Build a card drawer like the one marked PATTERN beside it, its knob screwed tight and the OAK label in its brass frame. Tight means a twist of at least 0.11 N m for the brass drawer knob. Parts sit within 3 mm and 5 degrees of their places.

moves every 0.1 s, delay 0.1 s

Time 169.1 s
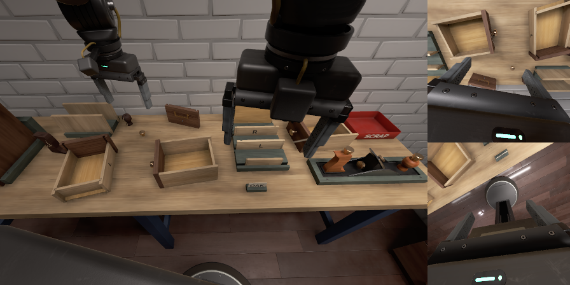C547 R519550295500600500597500477110e580470267 L440571354500600500403500522110e394492312

hold
R500498500 L500498500
R500493500e500493500 L500493500e500493500
R500486500e500486500 L500486500e500486500
R500480499e500480500 L500479500e500480500
R500475499e500478498 L500475499e501477499
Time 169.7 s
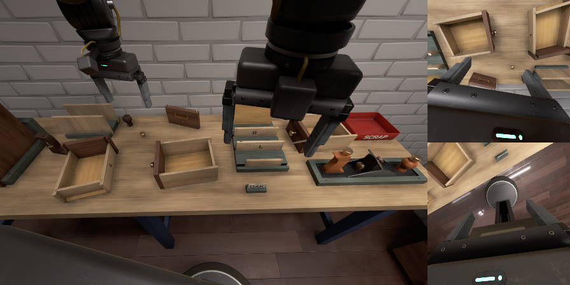C547 R519550295500600500597500477110e580470267 L440571354500600500403500522110e394492312

R500472500e500476497 L501472499e501475498
R501475500e500477498 L500475500e500477499
R501478500e500478500 L500478500e500479500
R500479500e500478500 L500479500e500478500
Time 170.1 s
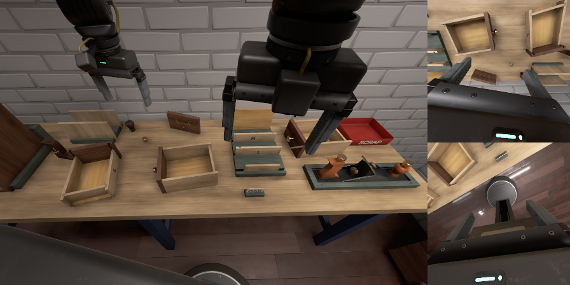C547 R519548295500600500597500477110e580469266 L440569354500600500403500522110e394491312

R500478500e500478500 L500478500e500478500
R500480500e500479501 L500479500e500479501
R500479499e500479501 L500479500e500479501
R500478499e500478500 L501479499e500478500
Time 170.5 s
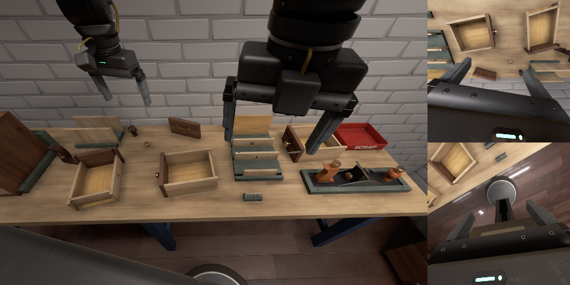C547 R520548295500600500597500477110e580469266 L440569354500600500403500522110e394492312

R500477500e500478500 L501478500e500478500
R500478500e500478500 L500478500e500478500
R500479500e500479501 L500479500e500479500
R500480500e500479501 L500479500e499479500
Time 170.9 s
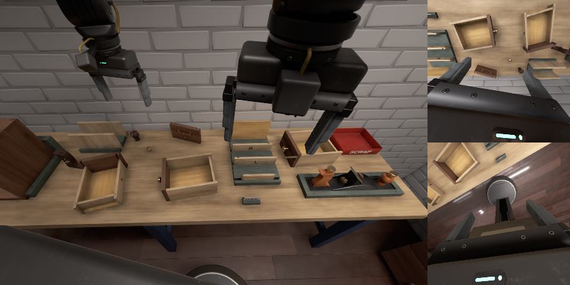C547 R519548295500600500597500477110e580468266 L440569354500600500403500522110e394491312

R500484500e500480503 L500483500e499481502
R500490500e500485504 L500490500e499486502
hold
hold
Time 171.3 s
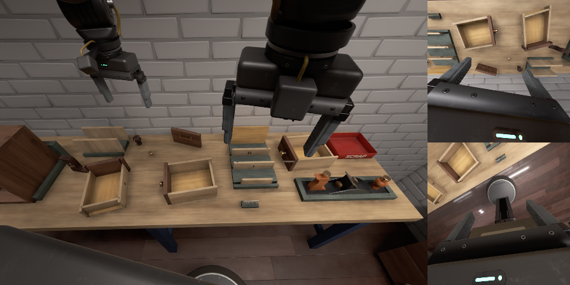C547 R519550295500600500597500477110e580470267 L440571354500600500403500523110e394492312

L500499500
hold
hold
hold
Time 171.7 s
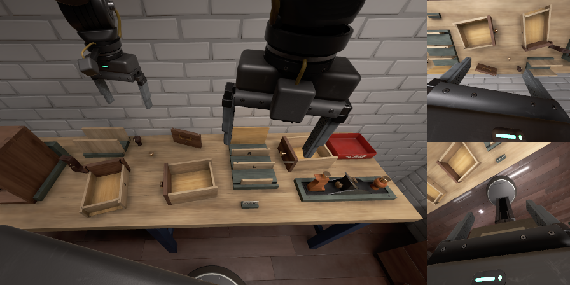C547 R519550295500600500597500477110e580470267 L440571354500600500403500522110e394492312

B501500505
B504500515
B508500528
L498501501 B511500539
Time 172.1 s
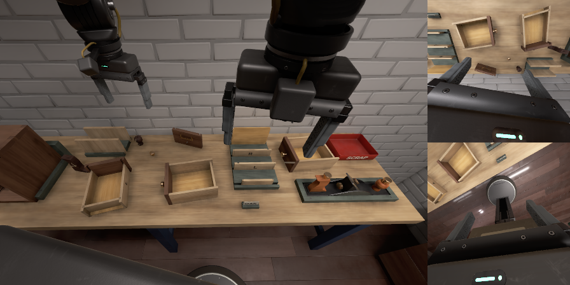C547 R519550295500600500597500477110e579470268 L440571354500600500403500522110e394492313

L497501501 B514501549
B517501559
R498500500 B519501567
L499500500 B520501573
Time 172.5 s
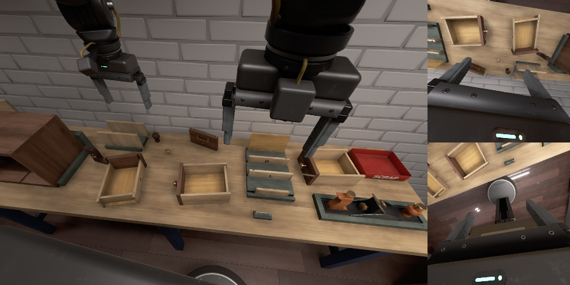C547 R519550295500600500597500477110e580470267 L440571353500600500403500522110e393492312

B522502578
B523502582
B523502581
L499500500 B523502580
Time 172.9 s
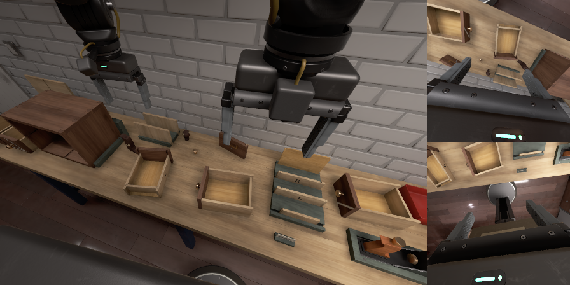C547 R519550295500600500597500477110e579470267 L439571353500600500403500522110e393492312

B522502578
B521502573
B519501568
B517501561
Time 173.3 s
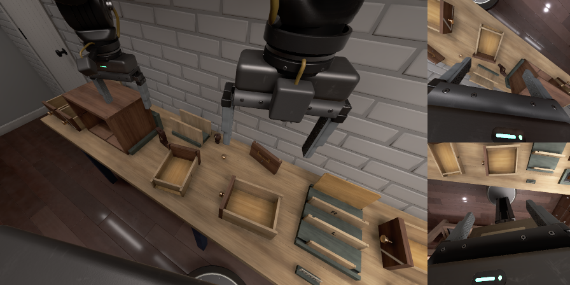C548 R519550295500600500597500477110e580470267 L439571353500600500403500522110e393492311

B515501553
B512501542
L501499500 B509501530
R502499499 L502499499 B505500519
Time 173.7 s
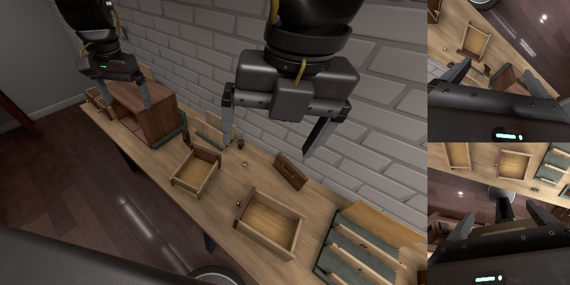C547 R519550295500600500597500477110e580470267 L440571353500600500403500522110e394492312

hold
L503499499
L502499499
R501500499
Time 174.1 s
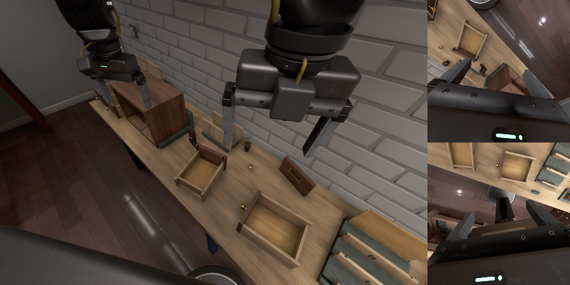C547 R519550295500600500597500477110e580470267 L440571353500600500403500522110e394492312

hold
hold
hold
hold
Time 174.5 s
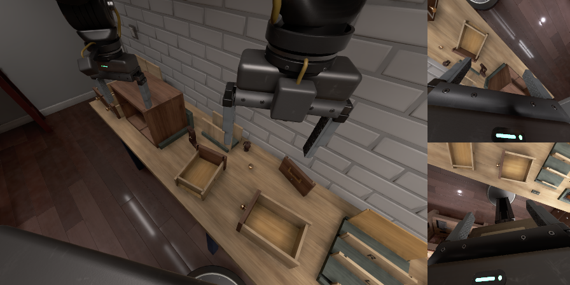C547 R520550295500600500597500477110e580470267 L440571354500600500403500522110e394492312

hold
R503511508500503500460
R505523517500507500460
R508536527500511500460
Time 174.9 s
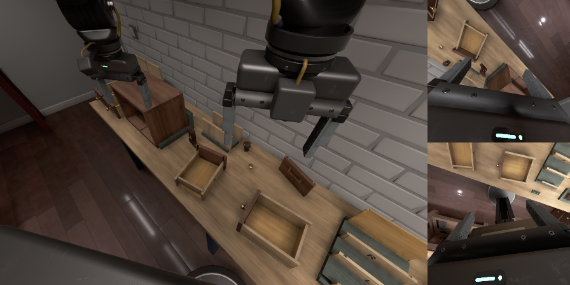C547 R520551296500600500597500476110e580471268 L440571354500600500403500522110e394492313

R510542534500513500500
R511545536500514500460
R511546535500514500466
R511546535501515500500
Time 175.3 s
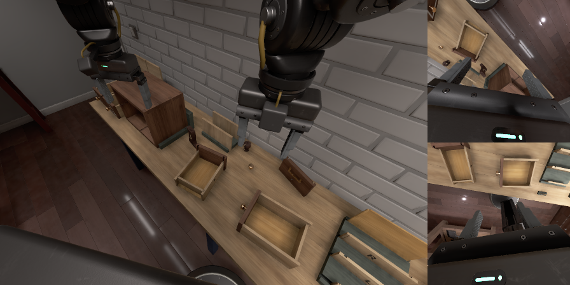C547 R524567308500600499592500460070e580479280 L440571354500600500403500522110e394492312

R511545535501515500500
R510546535501514500500e497530528
R510547536501514500500e497532527
R510546536501514500500e497534526
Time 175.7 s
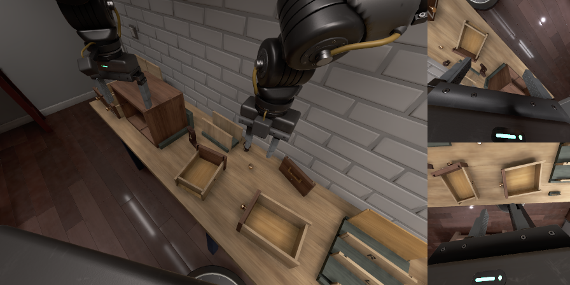C547 R528584320500600499583499444046e579492294 L440571354500600500403500522110e394492312

R511547536501515500500e497536525
R511546535501514500500
R511546535501514500500
R511546536501515500500
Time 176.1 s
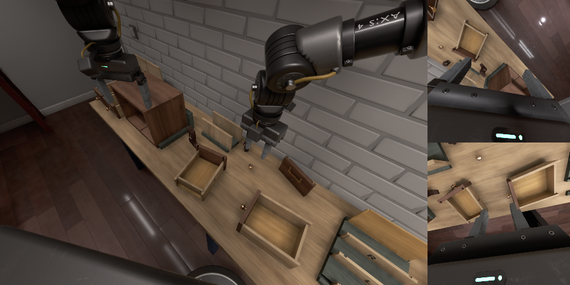C547 R533605336500600499569499427046e578506304 L440571354500600500403500522110e394492312

R510545536501515501500
R510546536500515501500
R510546536500514500500
R511546536501514500500
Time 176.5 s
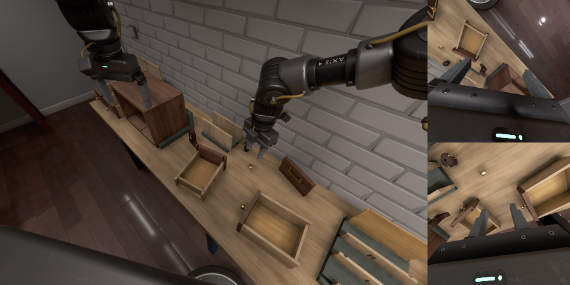C547 R537624350500600499552499415046e575523312 L440571354500600500403500522110e394492312

R510545535501514500500e487551511
R509545532501513500500e486552509
R507543527501511500500
R505541519501508500500
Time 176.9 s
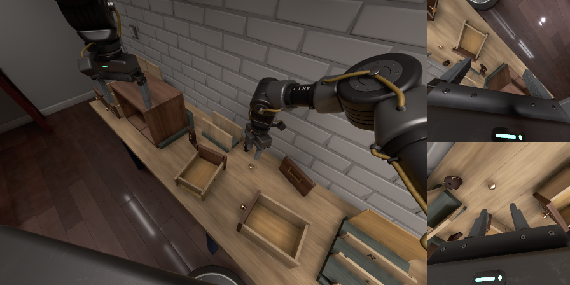C547 R541642364500600499535499406046e569543316 L440571354500600500403500522110e394492312

R503537512501504500500e484541500
R501532505501502500500
R500524502
R500513500
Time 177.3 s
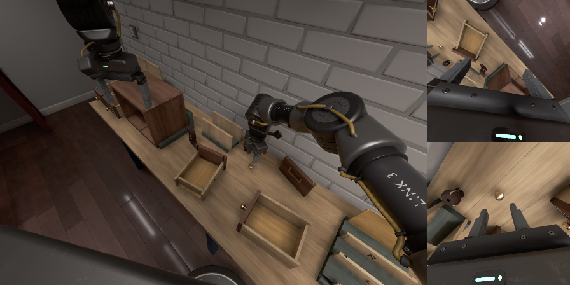C547 R543658369500600499528499404046e562559316 L440571354500600500403500522110e394492312

hold
R500500500
hold
R500500500
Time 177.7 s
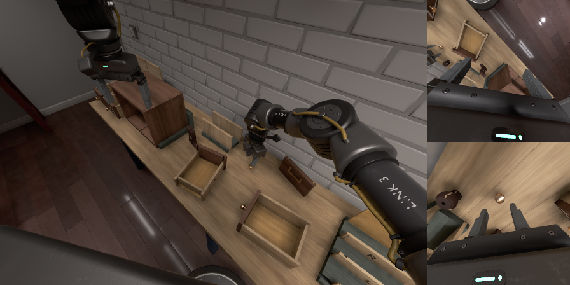C547 R543661369500600500528500404046e561562316 L440571354500600500403500522110e394492312

R502504500
R506513499
R507520498500499500500
R505523499
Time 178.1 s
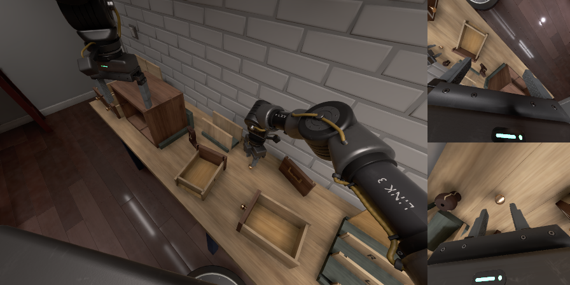C547 R544663369500600500528500404046e561564316 L440571354500600500403500522110e394492312

R502523499
R500522500
R499517500
R499509500
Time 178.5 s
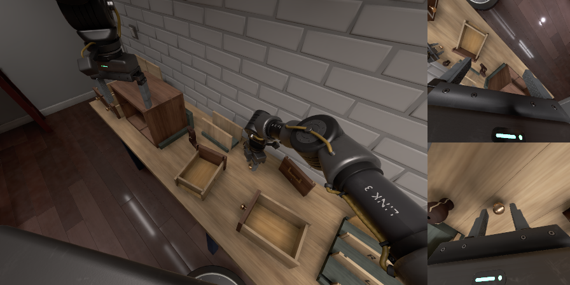C547 R545673369500600500529500404046e558572315 L440571354500600500403500522110e394492312

R500502500
hold
hold
R500500500500500500460
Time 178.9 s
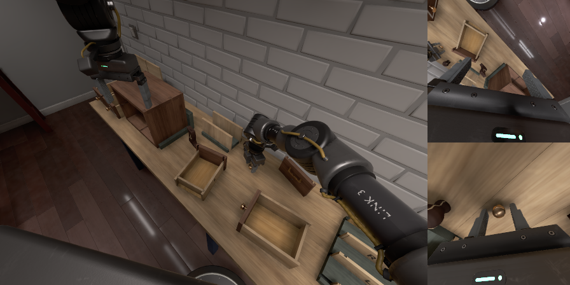C547 R545675369500600500529500404046e557574314 L440571354500600500403500522110e394492312

R500500500500500500460
R500500500500500500460
R500499500500500500467
hold
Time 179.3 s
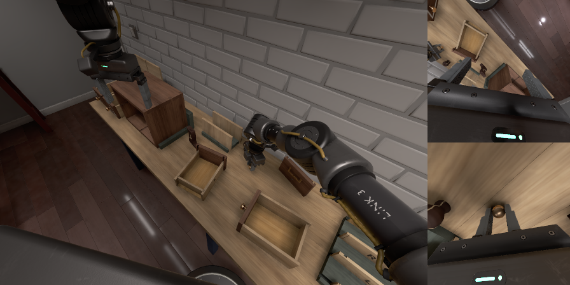C547 R545675369500600500529500404025e557574314 L440571354500600500403500522110e394492312

hold
hold
R500500500
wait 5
R500485500
R500468500
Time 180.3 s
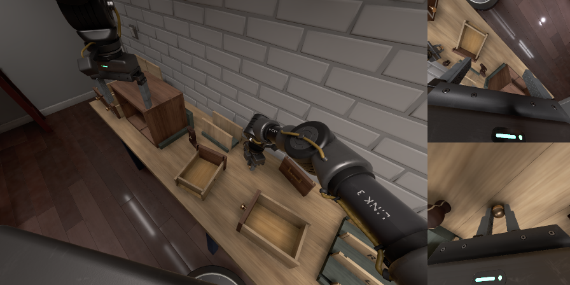C547 R545675369500600500529500404024e557575314 L440571354500600500403500522110e394492312

R501450500
R501441497500500501500
R501437492501498504500
R500439484502495508500
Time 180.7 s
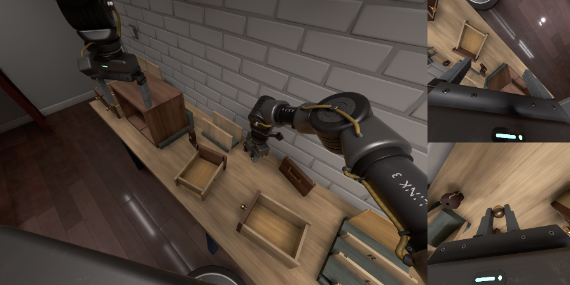C547 R545655368499600501529501404024e566558316 L440571354500600500403500522110e394492312

R500443475503491512500
R499444468504489516500e572462480
R499446463505488518500
R499446462506488518500
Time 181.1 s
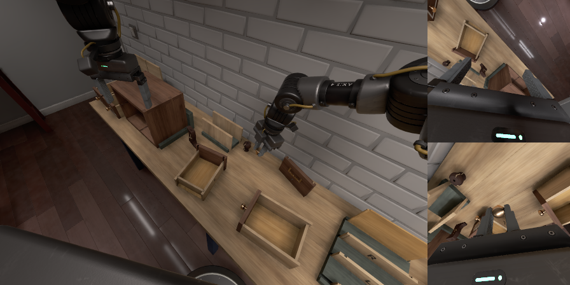C547 R545632358482598505539512409024e589539312 L440571354500600500403500522110e394492312

R499446462507487518500
R498447463507487517500
R498446463508488517500
R499446463509489517500
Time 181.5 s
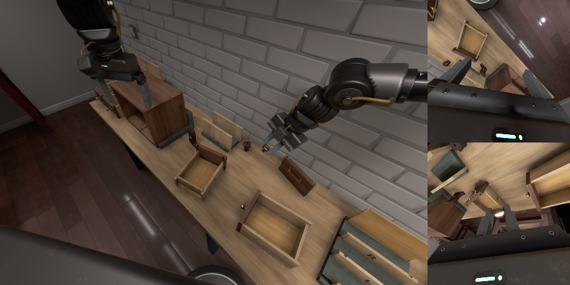C547 R544610344459590511549532419024e615530298 L440571354500600500403500522110e394492312

R500445462510489518500
R500447463510489517500e542496454
R500454468509491514500e533497460
R500464475507493511500e523500469
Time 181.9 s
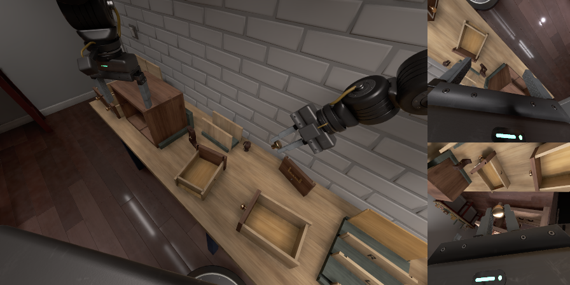C547 R543589329438577516550554432024e633527280 L440571354500600500403500522110e393492312

R499479486504495507500
hold
hold
hold
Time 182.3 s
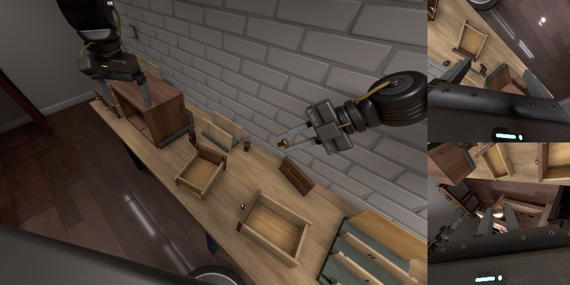C547 R543582324431571516549562438024e640527272 L440571354500600500403500522110e394492312

hold
B498500503
B494500511
B487500525
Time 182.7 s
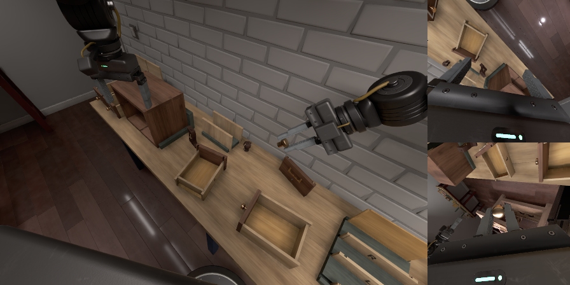C547 R543582324431571516549562438024e640527271 L440571354500600500403500522110e394492312

L497500498 B481499538
R496498498 B474499551
B469498559
B464498567
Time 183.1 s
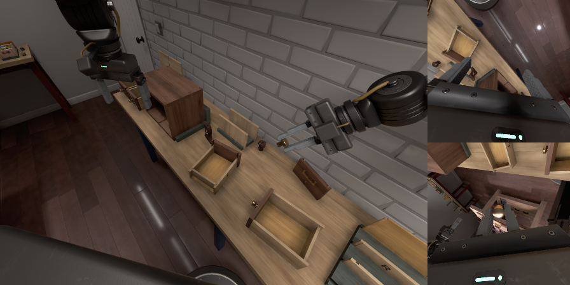C548 R543582324431571516549561438024e639527271 L439571353500600500403500522110e393492311

L499498497 B462498573
B460497577
B459497579
R500500500 B459497579
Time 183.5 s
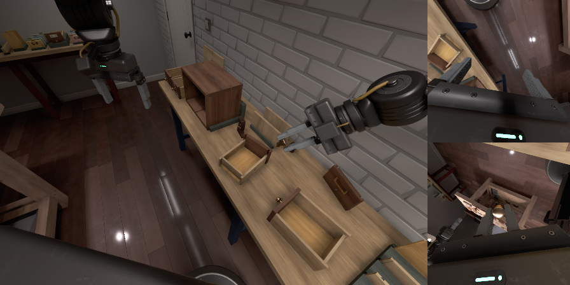C547 R543582324431571516549561438024e640527272 L439571353500600500403500522110e393492312

B461497573
B464497569
B468498560
B474498549
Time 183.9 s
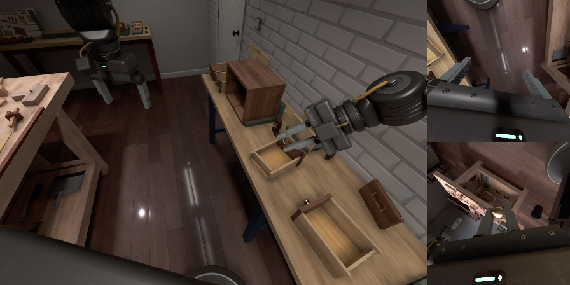C547 R543582325431571516549561438024e642527271 L440571353500600500403500522110e397492316

L504500502 B479499539
R503501501 B486499528
L503501502 B492499515
R502500501 L503501502 B498500503
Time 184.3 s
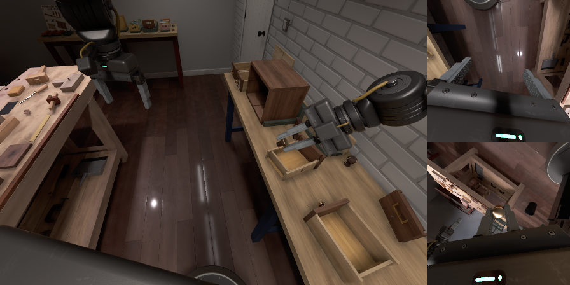C547 R543582324431571516549562438024e640527272 L440571354500600500403500522110e394492313

B500500495
B501500488
B500500481
B500500473
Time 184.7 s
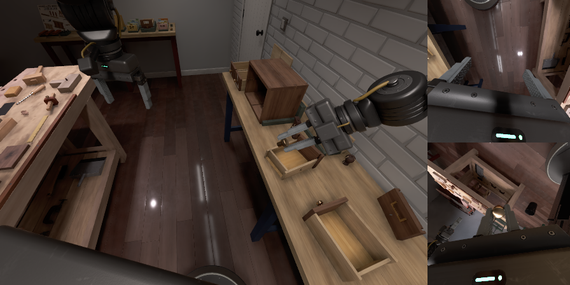C548 R543582324431571516549561438024e640527271 L440571353500600500403500522110e394492312

R501499498 B500500467
B500500460
B500500454
L502500501 B500500448
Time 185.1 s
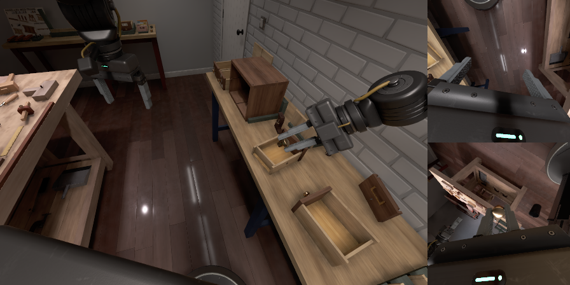C547 R544582324431571516549562438024e640527272 L440571354500600500403500522110e394492312

B500500444
R501500499500501500500 B500499438
B500499433
B500499429
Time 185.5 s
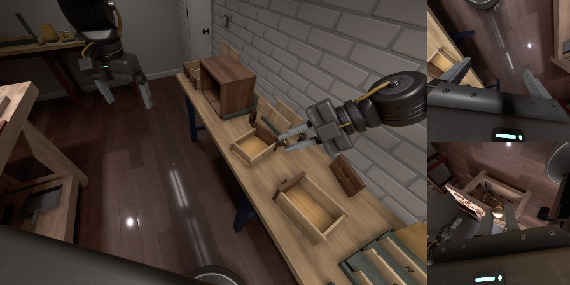C547 R544582324431571516548561438024e639527275 L440571354500600500403500522110e392492310

L501499500 B500499425
B500499421
L501500500 B499499418
B499499415
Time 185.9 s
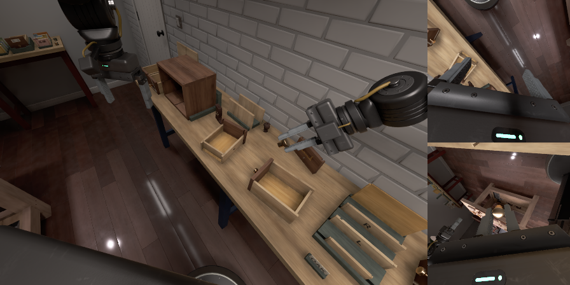C547 R544582324431571516548561438024e640527271 L440571354500600500403500522110e394492312

B500499414
R500499498 B500499412
B499499413
B499499412
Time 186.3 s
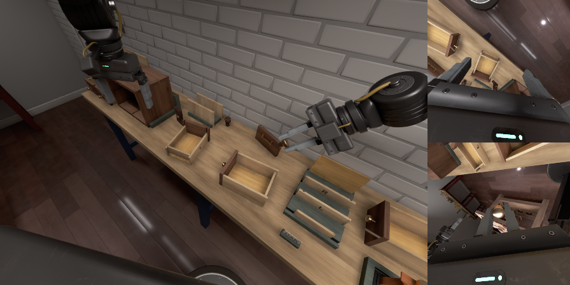C547 R544582324431571516548561438024e638527276 L440571354500600500403500522110e391492309

B500499411
B500499412
B499499414
B499499416
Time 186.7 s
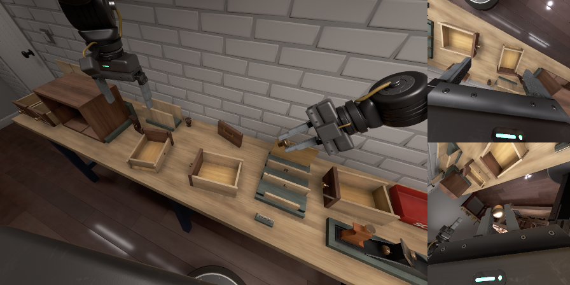C547 R544582324431571516548561438024e638527275 L440571354500600500403500522110e391492309

B499499417
B499499420
B499499423
B499499426
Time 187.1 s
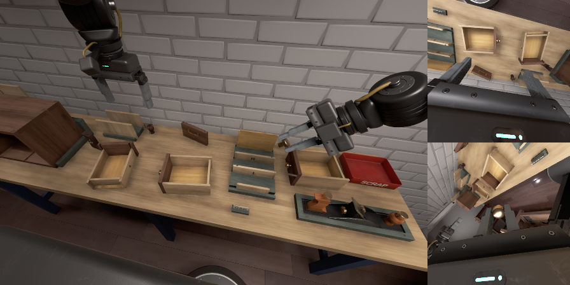C547 R544582324431571516548561438024e638527275 L440571354500600500403500522110e392492309

B499499432
B499499436
B500499441
B499499446
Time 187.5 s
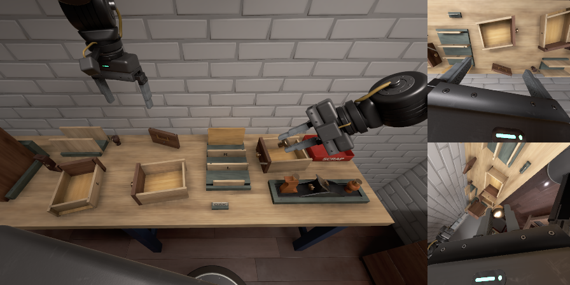C547 R544582324431571516548561438024e639527274 L440571354500600500403500522110e392492310

R499500500 B499499451
L499500499 B499499457
B500499463
B499499471
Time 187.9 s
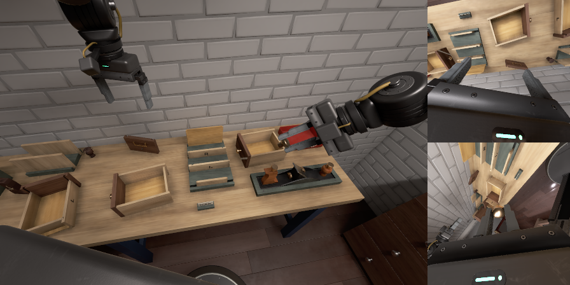C547 R544582324431571516548561438024e639527273 L440571354500600500403500522110e393492311

L498500500 B499499477
R498500500 B499499483
R497499500500499500500 B500499489
hold
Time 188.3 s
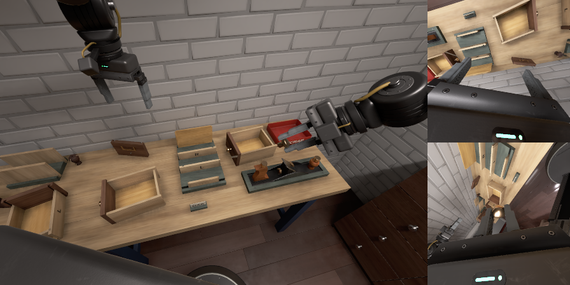C547 R543582324431571516548561438024e640527272 L440571354500600500403500522110e393492312

L499500500
R500500501
hold
hold
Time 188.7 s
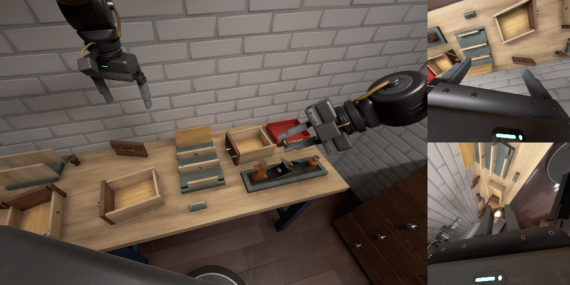C547 R543582324431571516549561438024e640527272 L440571354500600500403500522110e394492312

hold
hold
hold
L495507503500512500460 B500500500
L491514507500525500460
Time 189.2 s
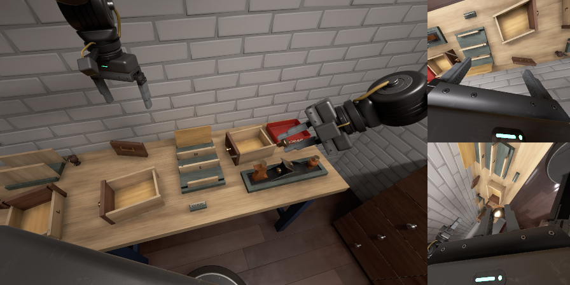C547 R543582324431571516549561438024e639527272 L440571354500600500403500522110e394492312

L486521511500539500460
L483526514500547500460e495510505
L482528515500551500460e494512506
L481528515500552500466e491518509
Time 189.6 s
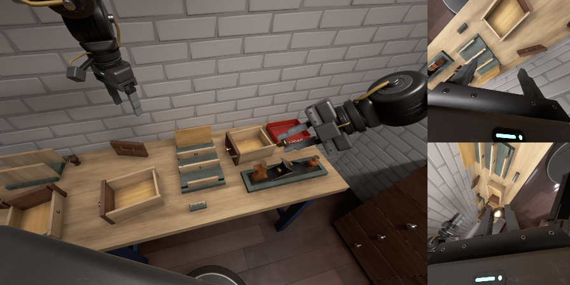C547 R543582324431571516549561438024e640527272 L435578358500600500424500565079e392496314

L482528514500552500500e490522511
L481528514501552500500e490524511
L481528514501552500500e491522509
L482527514501552500500e492523509
